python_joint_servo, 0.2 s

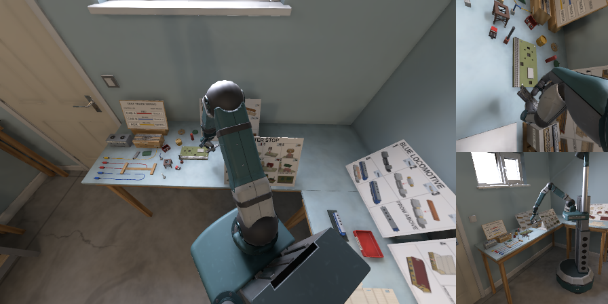R joints 11 40 106 14 -27, 570 -104 123, -28 -22 -93, 93 18 -32, 9, tips 18 28 106, 18 62 108, 7 44 66. Torso joints 772. Base. Camera 3 132 858, 53 -34 -78, -54 -84 0
arm.servo_j([0.199, 0.703, 1.849, 0.244, -0.472])
arm.gripper.move(0.009)
arm.move_thumb(0.018, 0.028, 0.106)
arm.move_index(0.018, 0.062, 0.108)
arm.move_middle(0.007, 0.044, 0.066)
torso.move(0.772)
base.move(0.000, 0.000, 0.000)

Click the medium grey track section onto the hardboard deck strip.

arm.servo_j([0.200, 0.704, 1.846, 0.246, -0.474])
arm.gripper.move(0.007)
arm.move_thumb(0.017, 0.029, 0.105)
arm.move_index(0.019, 0.058, 0.106)
base.move(0.053, -0.001, -0.047)
